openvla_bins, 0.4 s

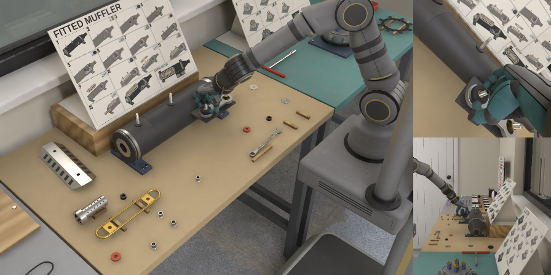R -1 -79 1471, 0 76 65, -73 -44 51, 16, tips 13 19 91, 14 58 92, 5 38 53. Base. Camera 1828, 0 -75 -66

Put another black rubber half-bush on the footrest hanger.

128 129 128 128 128 128 63 128 124 129 128 134 129 128 128 128 128 128 128
